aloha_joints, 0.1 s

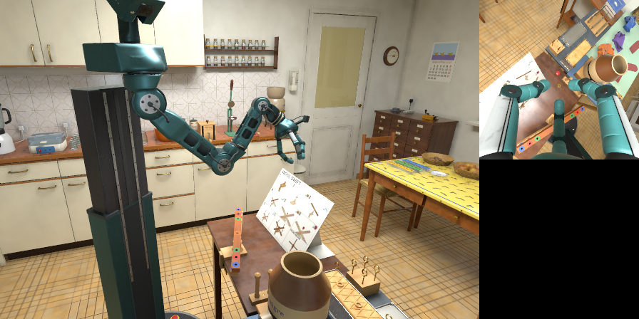R joints -52 39 109 -16 -97 142, 490 337 1238, 54 -22 -81, -40 -92 -1, 36, tips 0 -26 152, 23 13 152, -23 13 153. Torso joints 828. Base. Camera 785 -685 1599, -44 83 -34, 88 47 0
[-0.904, 0.687, 1.896, -0.275, -1.696, 2.483, 0.24, 0.000, -0.026, 0.152, 0.023, 0.013, 0.152, -0.023, 0.013, 0.153, 0.828, 0.000, 0.000, 0.000]

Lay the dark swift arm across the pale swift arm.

[-0.904, 0.687, 1.897, -0.275, -1.696, 2.484, 0.24, 0.000, -0.026, 0.152, 0.023, 0.013, 0.152, -0.023, 0.013, 0.153, 0.828, 0.000, 0.000, 0.001]
